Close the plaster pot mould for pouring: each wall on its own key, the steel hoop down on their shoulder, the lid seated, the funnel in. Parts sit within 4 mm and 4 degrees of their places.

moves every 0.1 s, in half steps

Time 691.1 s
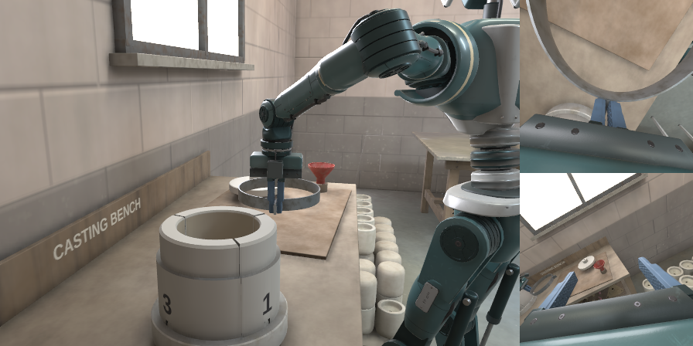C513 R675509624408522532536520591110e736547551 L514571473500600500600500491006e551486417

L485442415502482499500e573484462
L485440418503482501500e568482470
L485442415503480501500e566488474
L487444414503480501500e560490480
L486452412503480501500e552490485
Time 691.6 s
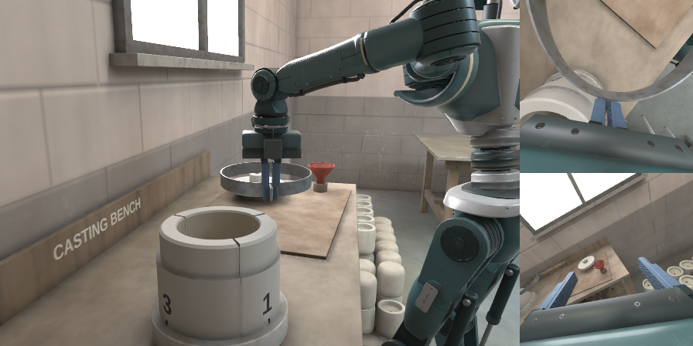C513 R675509624408522532536520591110e736548551 L510556449500600501600500508006e570481409

L486464405503478501500e545492489
L484478402503476501500e539498490
L485488399501476502500e526506493
L484496402501478502500
L486498401503478501500
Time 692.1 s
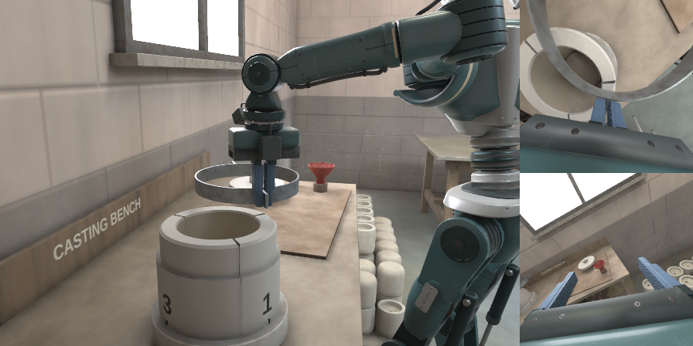C513 R675509624408522532536520591110e736548551 L506553422500600501596499529006e578481407

L486498401503478501500
L487498402501476502500
L489498413501478502500
L488498427504484502500e493518500
L491500447504488502500
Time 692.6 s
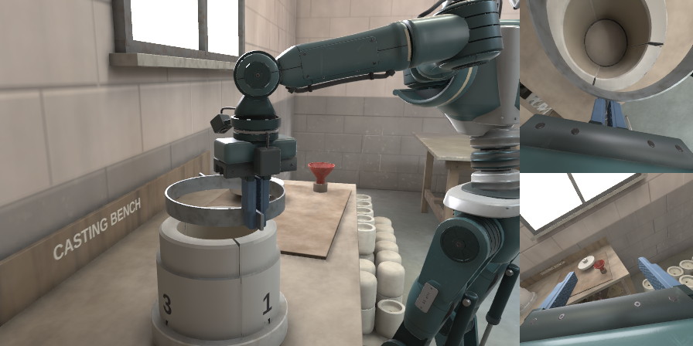C513 R675509624408522532536520591110e736548551 L503553399500600502588499547006e577483407

L494500464501492502500
L497498480501496502500
L499498491
L499496498502498503500
L498496501
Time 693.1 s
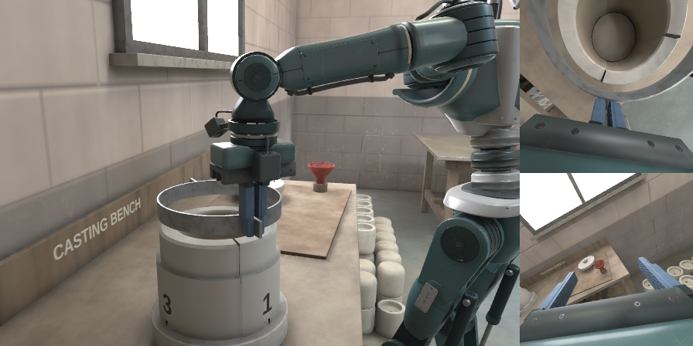C513 R675509624408522532536520591110e736548551 L502553394500600501587500550006e575484407

hold
L501496502504500502500
L501498502
L497506499
L494516499
L496518500
